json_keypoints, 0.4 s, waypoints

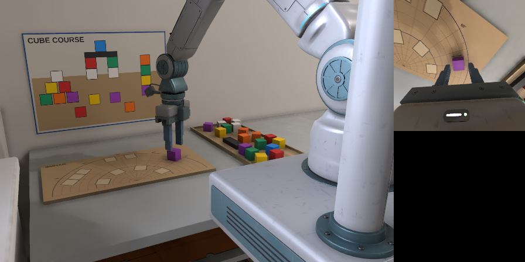R 576 120 59, 1 0 -100, 56 -83 1, 44. Base. Camera -318 469 382, 87 -41 -29, -43 -90 -1
{"arm": {"points": [574.3, 120.4, 178.5, 558.1, 146.6, 58.2, 594.1, 93.7, 58.8]}, "base": [0.0, 0.0, 0.000]}

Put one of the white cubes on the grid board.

{"arm": {"points": [606.0, 56.2, 208.6, 600.0, 86.1, 88.2, 629.8, 29.5, 89.7]}}
